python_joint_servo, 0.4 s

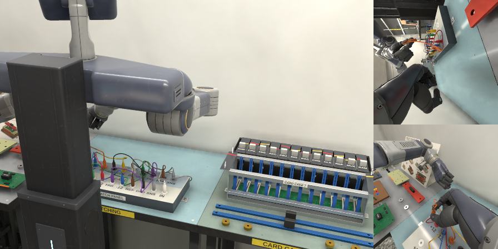R joints -2 78 -91 98 47 -54 96, 342 235 175, -29 48 -83, 89 45 -5, 0, tips 14 38 124, 17 57 125, 7 45 63, -10 42 56, -22 41 51. L joints 55 68 -77 46 124 -101 -169, 525 296 121, 48 -62 -61, 79 61 0, 5, tips 18 -33 106, 18 -62 108, 7 -43 74, -10 -40 66, -21 -39 60. Torso joints 560. Base. Camera -829 -551 787, 88 28 -39, 31 -95 1
right.servo_j([-0.034, 1.363, -1.595, 1.706, 0.827, -0.938, 1.669])
right.gripper.move(0.000)
right.move_thumb(0.014, 0.038, 0.124)
right.move_index(0.017, 0.057, 0.125)
right.move_middle(0.007, 0.045, 0.063)
right.move_ring(-0.010, 0.042, 0.056)
right.move_little(-0.022, 0.041, 0.051)
left.servo_j([0.968, 1.193, -1.348, 0.806, 2.166, -1.763, -2.943])
left.gripper.move(0.005)
left.move_thumb(0.018, -0.033, 0.106)
left.move_index(0.018, -0.062, 0.108)
left.move_middle(0.007, -0.043, 0.074)
left.move_ring(-0.010, -0.040, 0.066)
left.move_little(-0.021, -0.039, 0.060)
torso.move(0.560)
base.move(0.000, 0.000, 0.000)

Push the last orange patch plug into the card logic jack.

right.servo_j([-0.168, 1.346, -1.673, 1.855, 0.639, -1.159, 1.871])
right.move_thumb(0.019, 0.066, 0.111)
right.move_index(0.021, 0.030, 0.112)
right.move_ring(-0.010, 0.043, 0.056)
right.move_little(-0.021, 0.041, 0.051)
left.servo_j([0.967, 1.193, -1.349, 0.804, 2.166, -1.763, -2.945])
left.move_thumb(0.018, -0.032, 0.106)
left.move_ring(-0.010, -0.040, 0.065)
